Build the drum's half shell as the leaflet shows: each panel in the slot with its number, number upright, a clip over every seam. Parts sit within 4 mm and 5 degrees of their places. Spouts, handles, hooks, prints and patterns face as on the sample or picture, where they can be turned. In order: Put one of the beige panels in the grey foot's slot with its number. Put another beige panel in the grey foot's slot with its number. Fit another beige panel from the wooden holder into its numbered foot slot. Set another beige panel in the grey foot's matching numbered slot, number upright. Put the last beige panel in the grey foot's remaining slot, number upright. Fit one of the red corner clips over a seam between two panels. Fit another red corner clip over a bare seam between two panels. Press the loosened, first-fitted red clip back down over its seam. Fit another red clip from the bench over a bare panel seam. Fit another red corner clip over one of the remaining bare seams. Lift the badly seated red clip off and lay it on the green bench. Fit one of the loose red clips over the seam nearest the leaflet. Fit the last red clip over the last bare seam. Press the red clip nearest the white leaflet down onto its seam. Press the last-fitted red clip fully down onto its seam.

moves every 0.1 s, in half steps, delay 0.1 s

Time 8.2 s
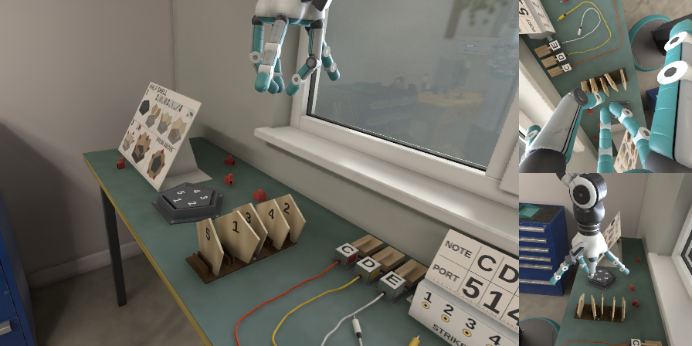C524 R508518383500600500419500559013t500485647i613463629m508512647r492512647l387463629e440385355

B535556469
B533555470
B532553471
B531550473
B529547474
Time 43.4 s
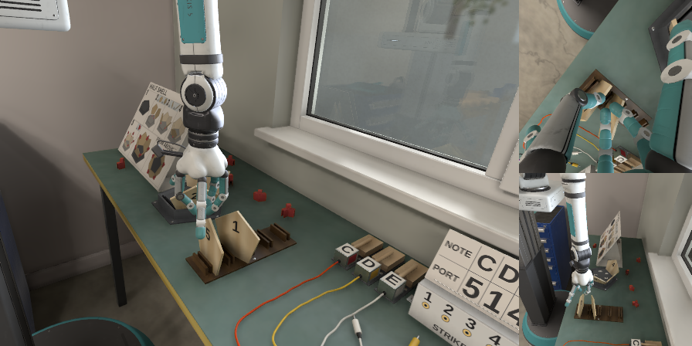C524 R473590403498600501588501547013t500486646i613464629m508512646r491512646l387463629e456427405

hold
hold
hold
R498520499
R498540499
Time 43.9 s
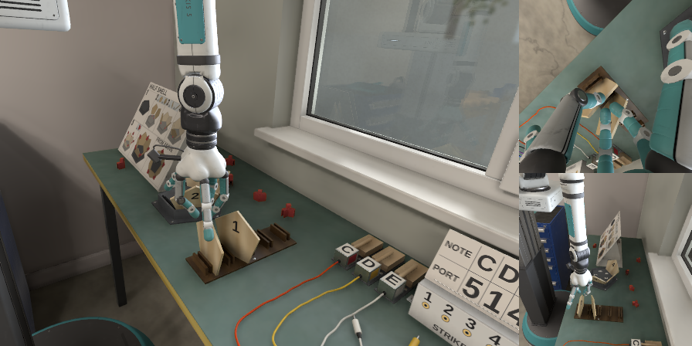C524 R473590401500600500583500555013t500486646i613464629m508512646r491512646l387463629e456427404

R498544499
R500536500
R497520501
hold
hold
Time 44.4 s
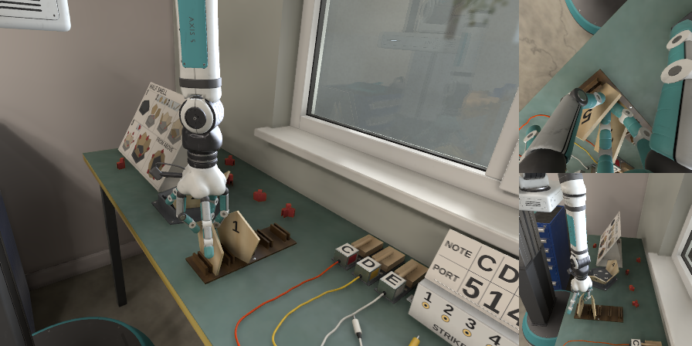C524 R474600401500600500584500555013t500486646i613464629m508512646r491512646l387463629e459436404

Rt500501500m499499500r501499500
R498500499t500504500m498496500r503496500
hold
Rt500504500m497496500r503496500
Rt500504501m497496500r503496500
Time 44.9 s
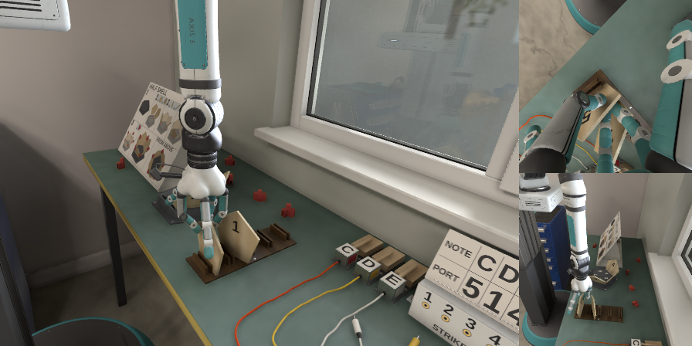C524 R474600401500600500584500555007t500489646i613464629m507509647r493510647l387463629e459437404

Rt500499500m499499499r504495499
Rt500505496i499500501m496495496r504495496l501500501
Rt500517488i496501504m490487489r510488489l505501504
R498498499t500526481i494502505m485481483r514482483l506502505
Rt500527479i494502505m484480481r515480481l506502505
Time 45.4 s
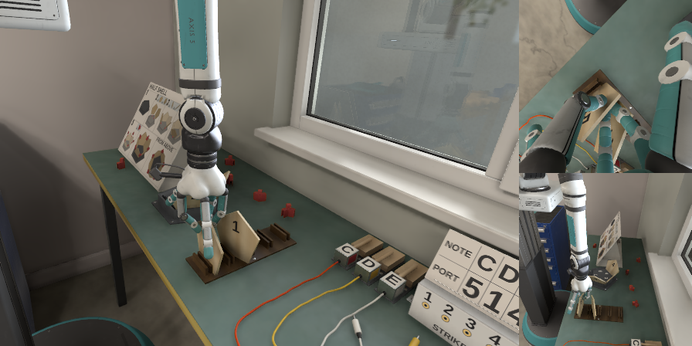C524 R474600401500600500584500555002t500491646i611464631m506507646r494507646l390464632e459437404

R498492499t500525480i494502505m484480482r515480482l506502505
R497466501i494502505l506502505
R495438502500498500500i494502505l506502504
R483426511499490504500i494502504l506502504
R468424527497478507500i495502503l506502504
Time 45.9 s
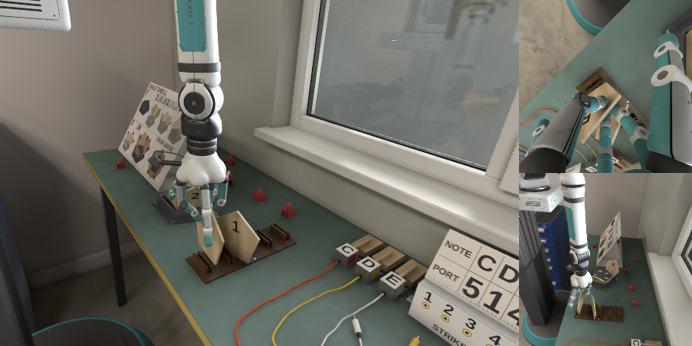C524 R473591402500600500583500556001t500492645i602467639m506507646r495507646l399467639e457430404

R456426543494462510500i496501502l507502504
R444430556491450514500i495501503l506502504
R437432570488442515500i494502503l505502502
R433432579485436511500
R434438588485432507500
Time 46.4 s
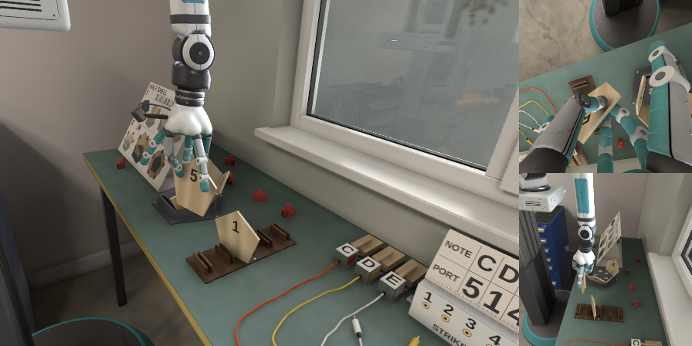C524 R459571416491599489550514585001t500492645i593470643m506507646r495507646l408470644e449411419

R436448595487430506500t500524481i497501501m484480481l502501501
R444462596490436503500
R453474595494444500500
R458488593496450499500
R461502592496454499500
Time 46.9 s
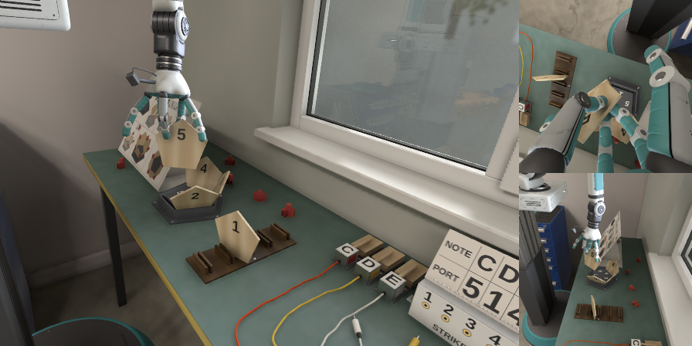C524 R445560443501597475494525597001t500492645i589471645m506507646r495507646l410471645e432399448

R459524591494450498500
R455544590491442496500
R451566573485438494500
R453582555485440490500
R459588534487446489500
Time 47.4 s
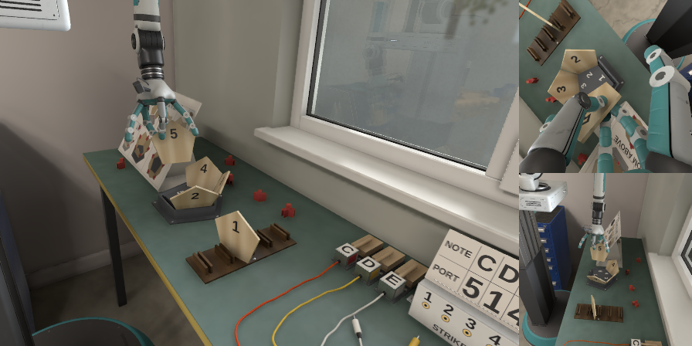C524 R433572466520593469447536577001t500492645i589471645m506507646r495507646l411471645e419409476

R465582519493452491500r514481483
R474570507496462494500
R480556501500472496500
R487532499501484498500
hold
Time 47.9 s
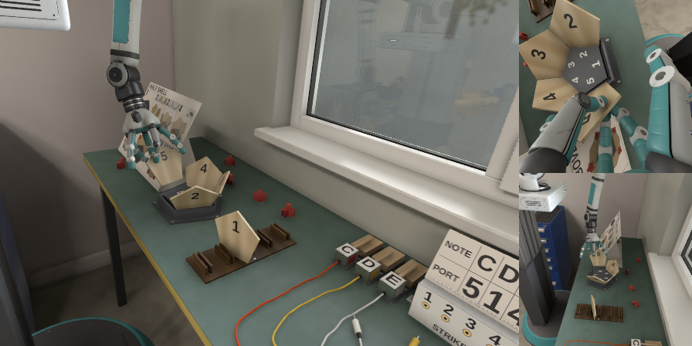C524 R426592470537589474426545551001t500492645i589471645m506507646r494507646l411471645e408433496

hold
R501498496
R501500496
R502508494503496499500
R505520493503492497500
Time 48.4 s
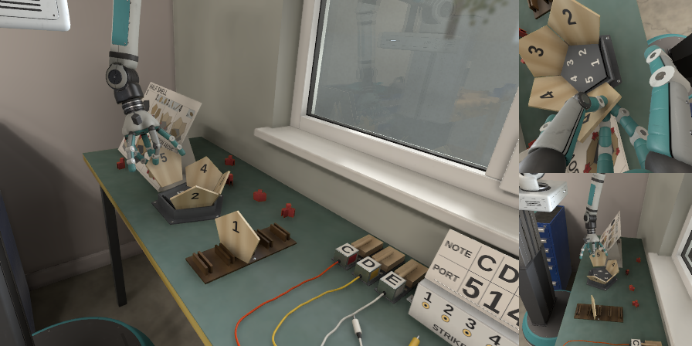C524 R426592470537590475426545550001t500492645i589471645m505507646r494507646l411471645e407435497

R507524494m484479480
R505520493
R507518492
R508518490
R510518491
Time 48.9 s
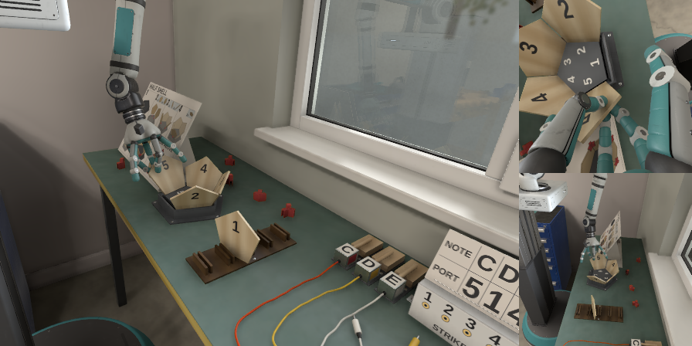C524 R428599469539589477425545548001t500492645i589471645m506507646r494507646l411471645e409441497

R511516489
R505512491
R502506494
hold
Rr515482484
Rt499520486m487482485r512486488
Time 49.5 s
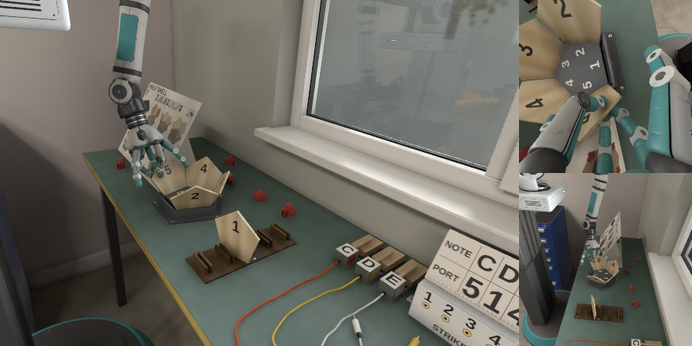C524 R429601468539589477425545548001t500491645i589471645m506507646r494507646l411471645e413445497

Rt500508495m495493495r505494496
Rt500499500m500501500r499500500
hold
Rt500500499m500500499r500501499
Rt500500499m500500499r500501499
Rt500499499m501501499r499501499
Rm501501500
Rt500499500r500501500
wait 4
R501498496
hold
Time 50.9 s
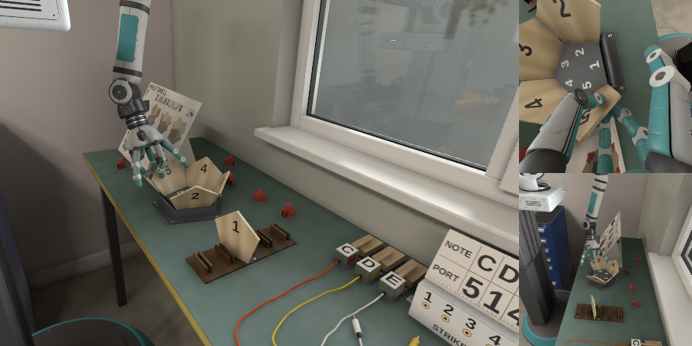C524 R429602468539589477425545548008t500487645i589471645m508509646r492510646l411471645e413445497

Ri509497495m500501500r499501500l491497495
Rt500499501i516495491m501502501r499502501l487496492
Rt500498501i516495490l487496492
R499496497i512496492l488496492
R490474503i509497493r500501500l491497494
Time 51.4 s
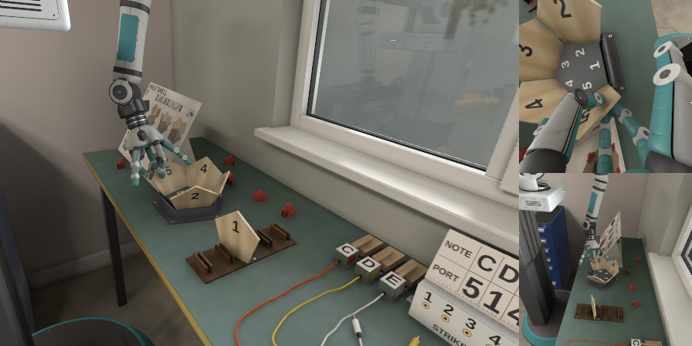C524 R430602468539589477425545548011t500486646i603467637m508511646r491511646l400468639e413445497

R479446511i506498495m500501500r500501500l492497494
R476430512500502500500i503499497l495498495
R486430503497508501500
R517452479495526502500l498499498
R549478450494542504500i503499497l498499498
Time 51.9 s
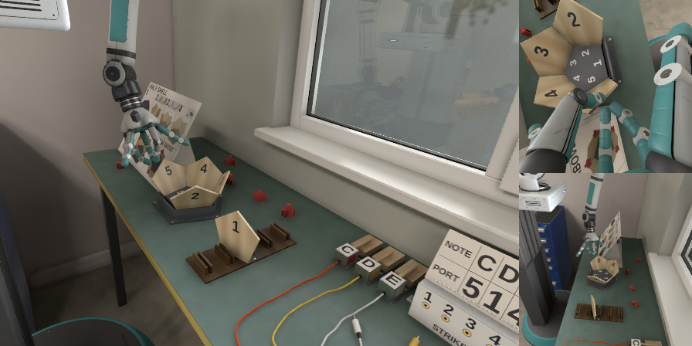C524 R426588470538589476426545550013t500486646i611464631m508512646r491512646l390464632e406431496

R574490430495556507500l496499496
R584492421499564508500l498500498
R583492418503566508500
R578490419506566507500
R580490419511566504500
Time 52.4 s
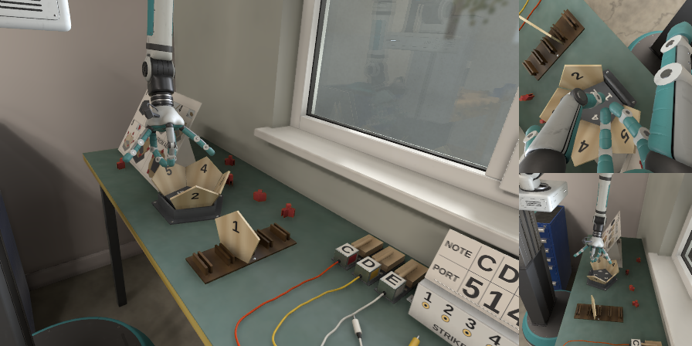C524 R444584452514591460458542580013t500485646i612464630m508512646r491512646l387464629e433426475

R583490416516564502500
R585490412519562501500
R587490407520562497500
R590490406522558493500
R590490406523554490500
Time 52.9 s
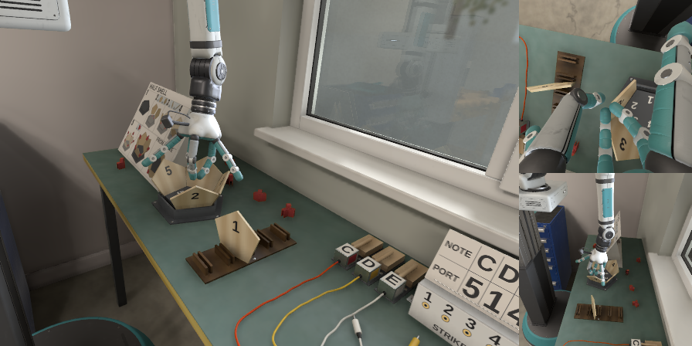C524 R467582429490596474513527595013t500486646i612464630m509512646r491512646l387464629e452422439

R584492410523548485500
R576494418520540482500
R564502432515530484500
R544514452511520489500
R525516473505512491500
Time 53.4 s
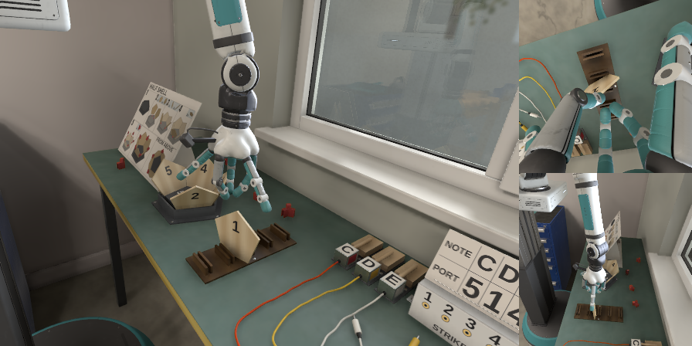C524 R489581406497600497554504584013t500485646i612464630m508512646r491512646l387464629e455423411

R508508490
hold
hold
hold
hold
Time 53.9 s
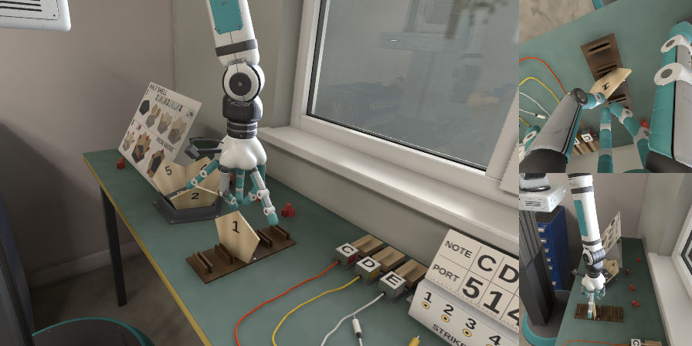C524 R493584403500600500558500581013t500485646i612464630m508512646r491512646l387464629e456426407

hold
R497498503
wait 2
R496498500
hold
R497502501
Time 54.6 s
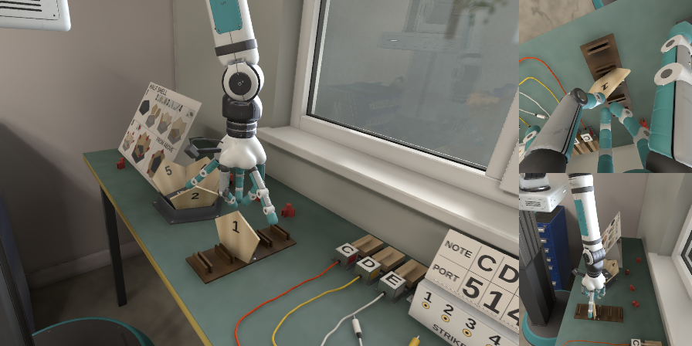C524 R493584403500600500558500581013t500485646i612464630m508512646r491512646l387464629e456426408

R497518501
R498536499
R498542499
R498536499
R498520499
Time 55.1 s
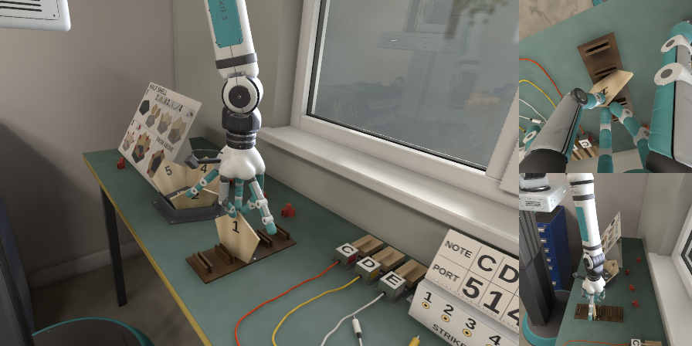C524 R493590403500600500558500581013t500485646i612464630m508512646r491512646l387464629e458432408

hold
hold
R497498501
Rt500501500i501499499m499499500r501499500
Rt500504500m497496500r503496500
hold
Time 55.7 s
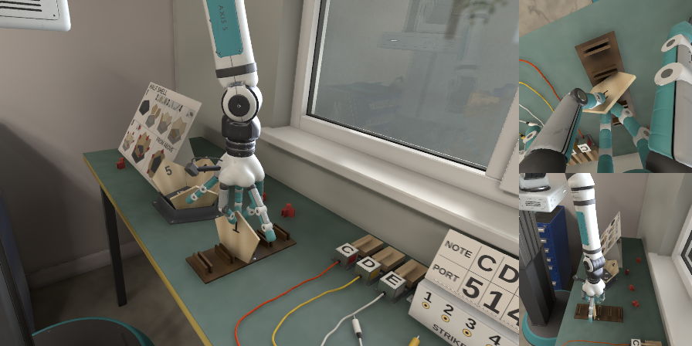C524 R493593403500600500558500581012t500486646i612464630m508511646r492512647l387464629e459434408

Rt500504501i501500499m497496500r503496500
Rt500504501m497495500r504495500
Rt500499500m498498500r504495501
Rt500510493i499500500m493492493r507492493l503500502
Rt500521484i497501502m487484485r512484484l506501505
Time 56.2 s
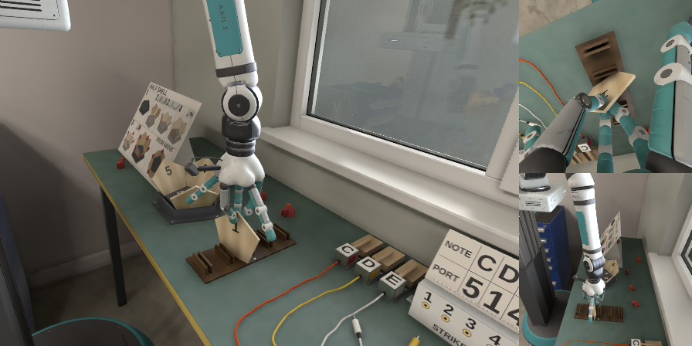C524 R493593403500600500558500581005t500488648i611464631m507508648r494507649l387464629e459434408

R498494499t500528478i495502504m483479480r516479478l506502505
R498468499i495502504m484480481r516480480l506502505
R492442499t500526480i497501503r516480481l506502505
R461442500501502498500t500525481i499500501l506502505
R427460500500506496500i499500500l506502504
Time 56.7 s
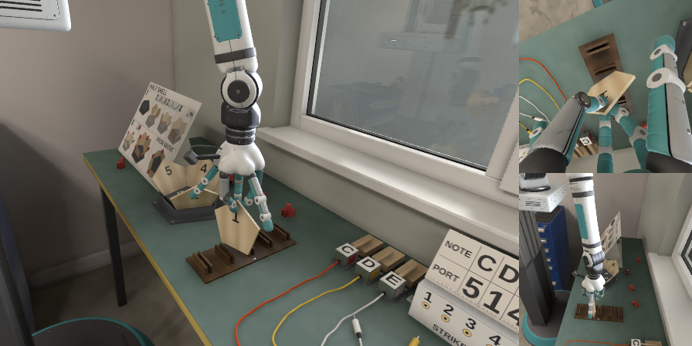C524 R491585403501600500558500581001t500491645i601467639m505507646r494507646l396466636e457428408

R400482505500510496500l506502504
R382498513500512496500i498501501r515480482l507502504
R374506522500516494500i495502503l507502504
R376508532502518494500i494502503l507502504
R382510545503518497500i495502503l506502503
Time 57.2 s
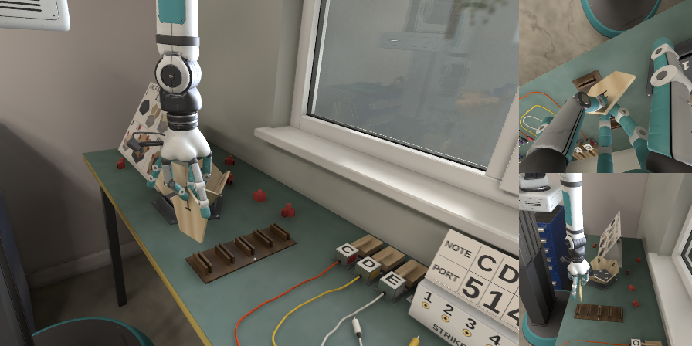C524 R462583407506600499567496574001t500491645i597469641m505507646r494507646l406469643e453419407

R390510559505518498500i496501502m485479481r515481482
R402510572508514497500i496501502
R414510580510510495500
R426508587517508489500
R439506586522504481500
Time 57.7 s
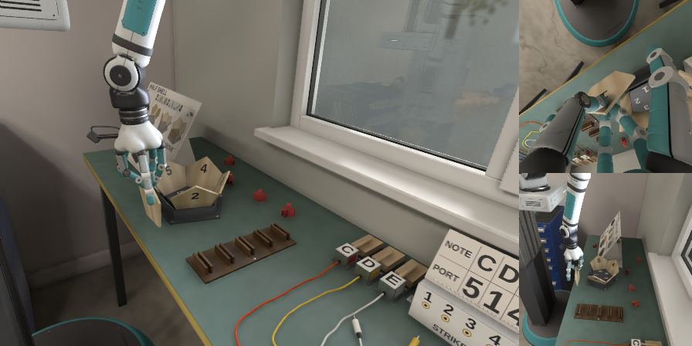C524 R435586426510599505576489564001t500491645i591470645m505507646r494507646l410471645e456425422

R460504570525502473500
R483500551526502471500
R498496533524502475500
R504496519518502481500
R504498506511500489500
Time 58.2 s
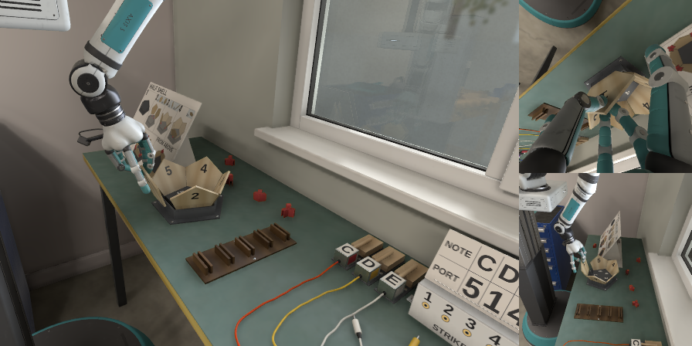C524 R429586442532591525572459556001t500491645i590470645m505507646r494507646l410471645e459440438

hold
hold
Rt500526480i499501500m484479480r515482483
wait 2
R501500498
R501500496
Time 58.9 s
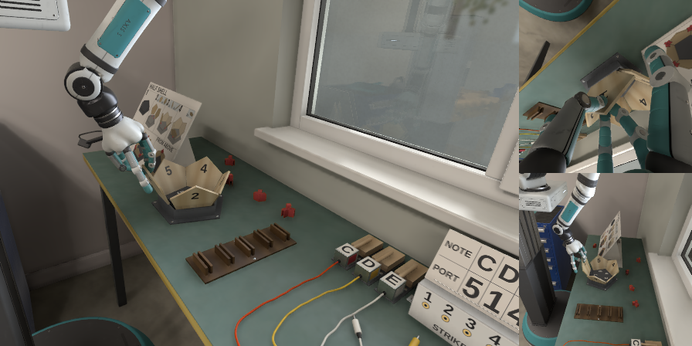C524 R429586442535589528571455555001t500492645i589471645m505507646r494507646l410471645e460443436

hold
hold
hold
R506506507501500498500
R512514513503498499500
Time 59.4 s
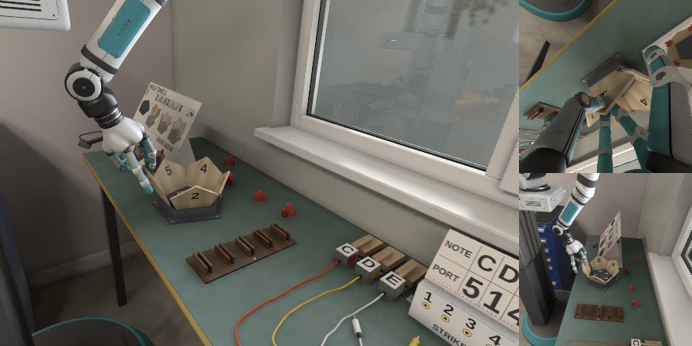C524 R430586442535589528571455555001t500492645i589471645m505507646r494507646l410471645e460443435

R509518510
R505520504
R504522501
R504522501
R504522501t499525480r515482484
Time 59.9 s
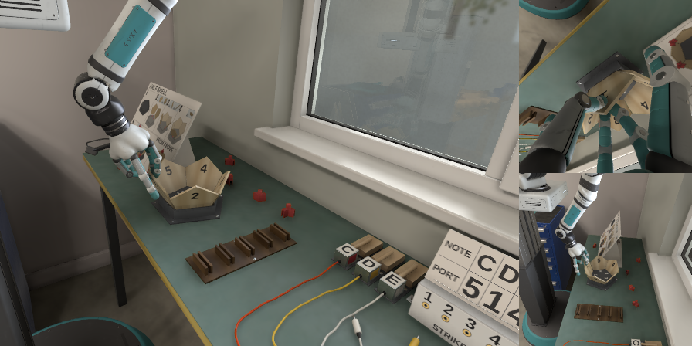C524 R432591445535589529570454555001t500492645i589471645m505507646r494507646l410471645e460448438

R504520501
R502510501
R498502499
hold
hold
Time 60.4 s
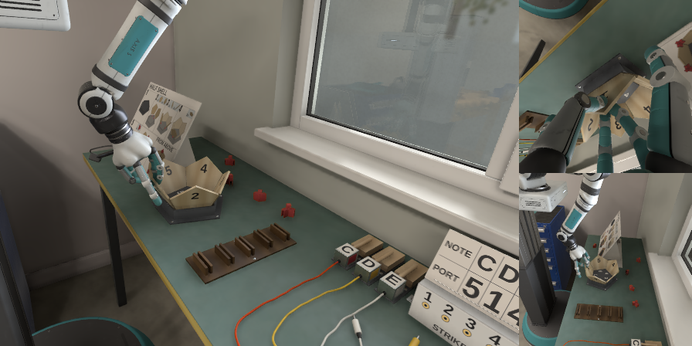C524 R433596445535589529570454555001t500492645i589471645m505507646r494507647l410471645e460451439

Rt499520486m487483485r511487489
Rt500507496m495494496r504495497
Rt500499500m501500500r500501500
hold
Rt500500499m500500499r500500499
Rt500500499m500500499r500500499
Rt500498499i502499499m501502499r499502499l498500499
Rt500497500
hold
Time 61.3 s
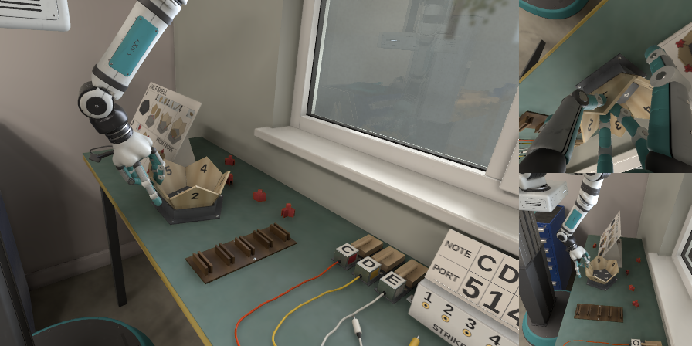C524 R433596445535589529570454555008t500488645i590471644m507510646r492510646l410471644e460452439

Ri509497495m501502501r499502501l491497495
Rt500500501i515495491r499502500l488496492
Rt500499501i515495490l487495492
Ri512496491l489496492
Ri508497494l492497494
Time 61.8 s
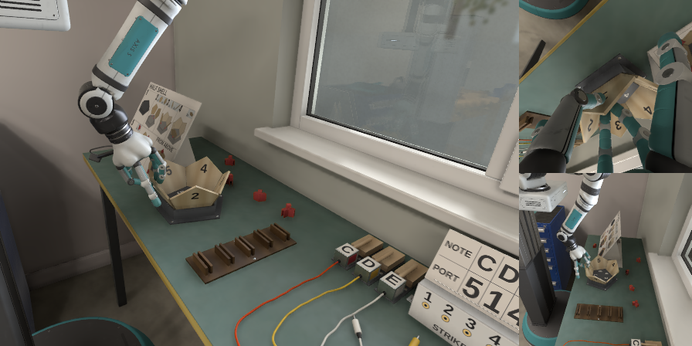C524 R433596445535589529570454555012t500486646i605466635m508511647r491512646l396466636e460452439

Ri505498496l493498494
R497494497t500498500i503499498m502502500r499502500
R489470489t500494500m504505500r497504500
R485444484502504501500t500493500m504506500r496505500
R510434491506516507500
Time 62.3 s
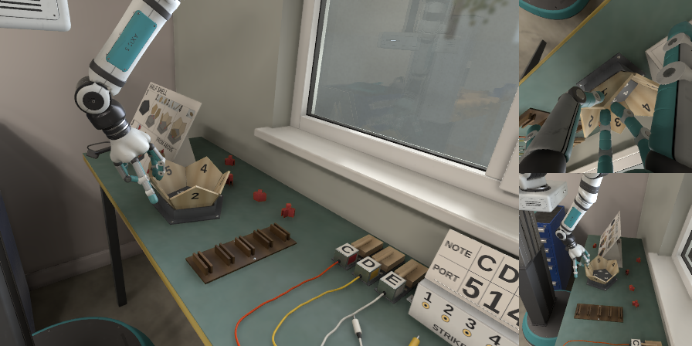C524 R432591444535589529570454555020t500482646i612464630m511514646r489514646l388464630e460449438

R544434502510528514500i501500499
R572434508510536519500
R583434512511540521500
R586438516511546521500
R587444518510550519500
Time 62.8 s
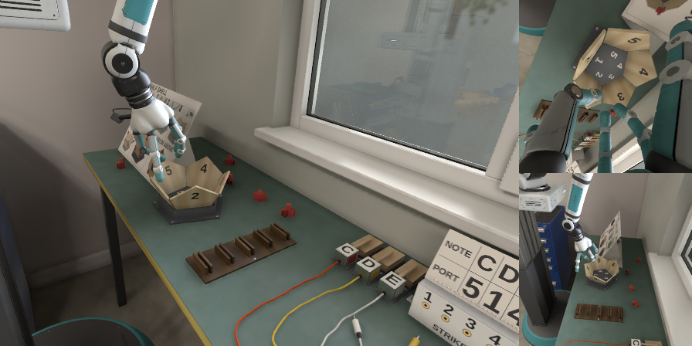C524 R448573446530592527589463526027t500478646i613464629m513518647r487517646l388464630e452420433

R582454521511552515500
R577464523513556511500
R572476523517560511500
R567486526522562509500
R563496526525564507500
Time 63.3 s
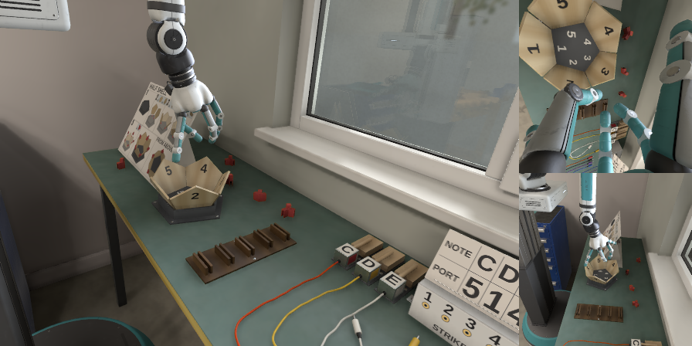C524 R470563452531592523593476471027t500478646i613464629m513518647r487517646l388464629e442404435

R558502527528564506500
R556508528529564509500
R554512527530562511500
R551522528527562514500
R549532527523560517500
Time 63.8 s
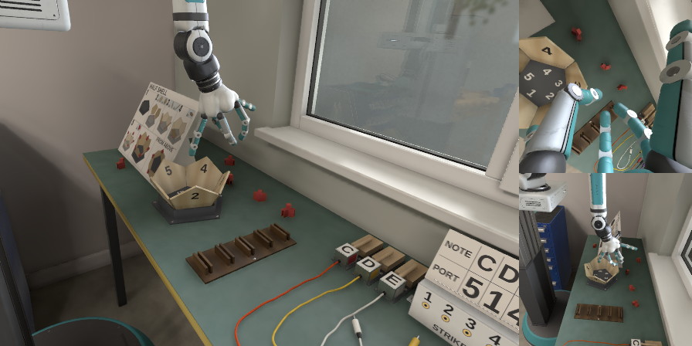C524 R486566460537589526559498420027t500478646i613464629m513518647r487517646l388464629e445409438

R547542529518558520500
R542552529513558522500
R538564529508556524500
R536572529501556526500
R529562524497546520500
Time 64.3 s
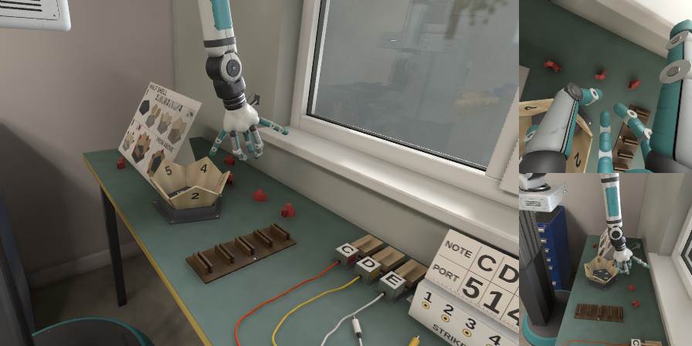C524 R499581468530594518506516402027t500478646i613464629m513518647r487517646l388464629e450423445

R519544518498532512500
R513534511497524507500
R514534509495524507500
R515538510493522506500
R518548515489518506500
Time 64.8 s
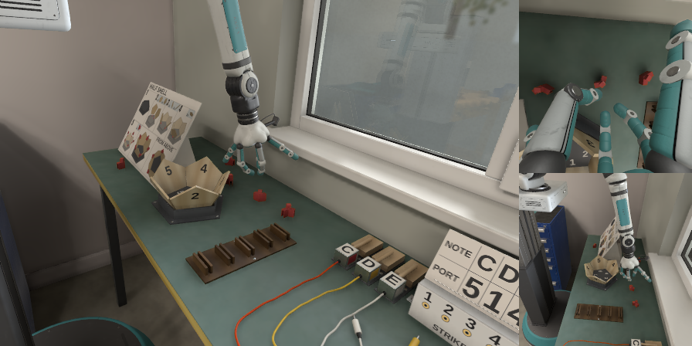C524 R504594473522597506475511404027t500478646i613464629m513518647r487517646l388464629e453438452

R517552517487508506500
R509538510488482504500
R502518501489458500500
R499508497491452501500
R499506497491456501500
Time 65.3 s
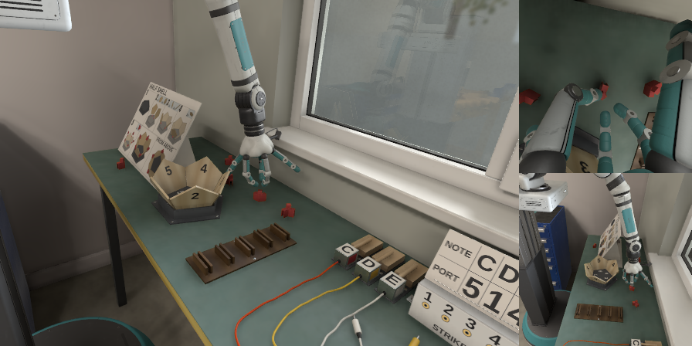C524 R506604475519598497489499401027t500478646i613464629m513518647r487517646l388464629e454451457

R501504498494464500500
R500502500496474500500
R498500499
hold
hold
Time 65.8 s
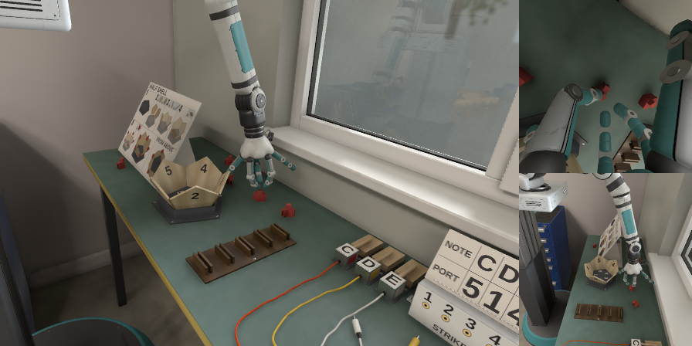C524 R506605475518598497513495401027t500478646i613464629m513518647r487517646l388464629e454453457

hold
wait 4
R499514497
R499532497500502500500
R497536497
R498528499
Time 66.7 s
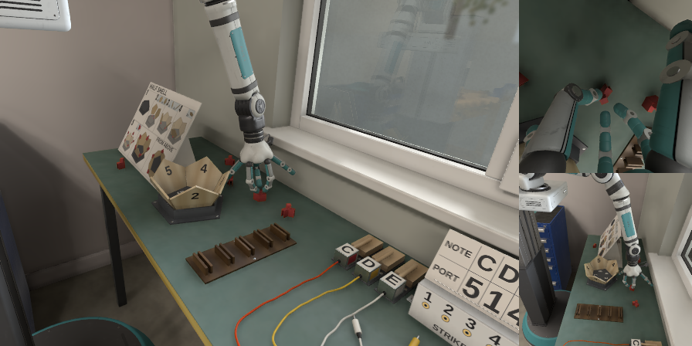C524 R506610475518598497512495401027t500478646i613464629m513518647r487517646l388464629e454456457

R498516499
hold
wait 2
Rt500501500m499498500r501500500
Rt500504500m497496500r503497500
Rm497496500
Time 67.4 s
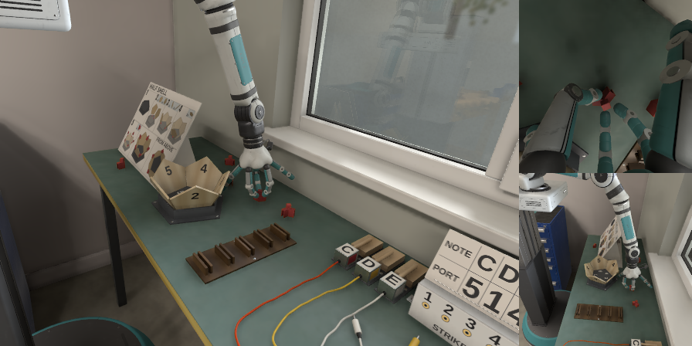C524 R506613475518598497512495401027t500478646i613464629m512518647r487517646l388464629e454460457

Rt500504500m497495500r503496500
Rt500504500m497495500r503496500
Rt500504500m497495499r503496500
Rt500504500m496495499r503496500
Rt500504500m497495500r503496500
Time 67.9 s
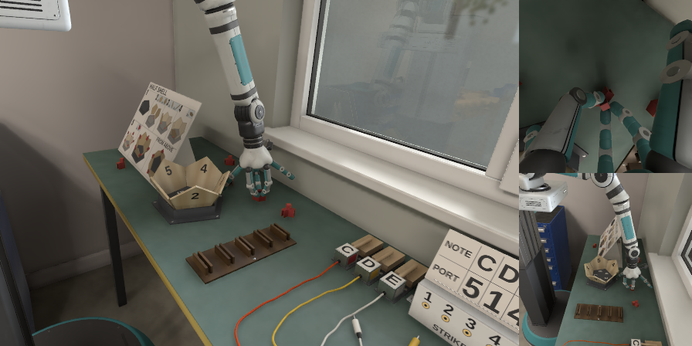C524 R506613475518598497512495401013t500485646i613464629m508511647r491512647l388464629e454460457

Rt500499500m500500499r503496500
Rm500500499r503495500
Rt500512493i498501502m493490493r506492494l502500502
Rt500523486i494502505m487483488r510486488l506502505
R499494497t500523486m487483488
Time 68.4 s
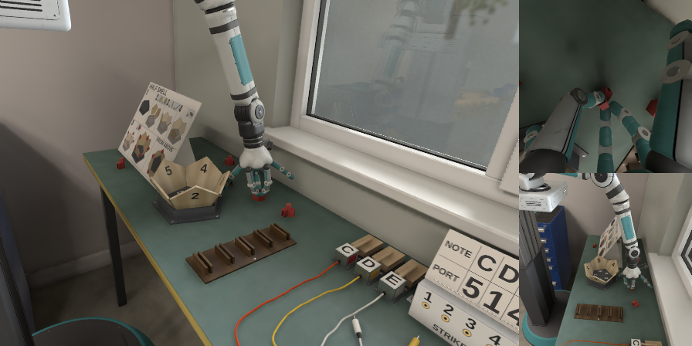C524 R506613475518598497512495401008t500485647i613464629m508509647r494508647l388464630e454460457

R499466497503508499500t500521487i494502505r510486488l506502505
R497436497504518500500i494502505l506502505
R490422492504520501500i494502505m489482487l506502505
R482420487501518503500t500520487i494502504l506502504
R469424480500514506500t500521486i493502504m488481486r511485488l506502504
